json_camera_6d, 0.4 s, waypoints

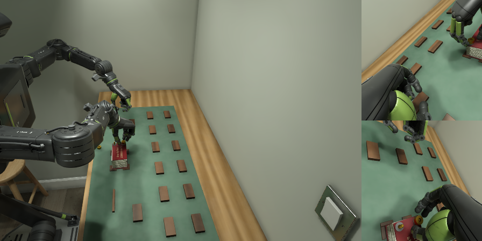R -249 83 1121, -6 85 53, 53 -42 74, 23, tips 16 28 125, 24 65 126, 6 65 125, -10 40 66, -21 39 60. L -293 -43 1279, -11 93 35, -96 -19 20, 9, tips 18 -30 107, 18 -64 108, 7 -43 74, -10 -40 66, -21 -39 59. Base. Camera 1587, 6 -84 -53
{"right": {"position": [-0.249, 0.083, 1.121], "rotation": [-0.848, -0.321, 0.421, 0.526, -0.423, 0.738], "gripper": 0.023, "thumb": [0.016, 0.028, 0.125], "index": [0.024, 0.065, 0.126], "middle": [0.006, 0.065, 0.125], "ring": [-0.010, 0.040, 0.066], "little": [-0.021, 0.039, 0.060]}, "left": {"position": [-0.293, -0.043, 1.279], "rotation": [-0.258, 0.315, -0.913, -0.959, -0.195, 0.204], "gripper": 0.009, "thumb": [0.018, -0.030, 0.107], "index": [0.018, -0.064, 0.108], "middle": [0.007, -0.043, 0.074], "ring": [-0.010, -0.040, 0.066], "little": [-0.021, -0.039, 0.059]}, "base": [0.000, 0.000, 0.000]}

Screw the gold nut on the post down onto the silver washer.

{"right": {"position": [-0.248, 0.082, 1.122], "rotation": [-0.998, -0.043, -0.045, -0.016, -0.531, 0.847], "gripper": 0.023, "thumb": [0.016, 0.027, 0.125], "index": [0.024, 0.066, 0.126], "middle": [0.006, 0.065, 0.125], "ring": [-0.010, 0.041, 0.066], "little": [-0.021, 0.039, 0.060]}, "left": {"position": [-0.293, -0.044, 1.279], "rotation": [-0.258, 0.315, -0.913, -0.960, -0.194, 0.204], "gripper": 0.009, "thumb": [0.018, -0.030, 0.107], "index": [0.018, -0.064, 0.108], "middle": [0.007, -0.043, 0.074], "ring": [-0.010, -0.040, 0.066], "little": [-0.021, -0.040, 0.059]}, "base": [0.000, 0.000, 0.000]}
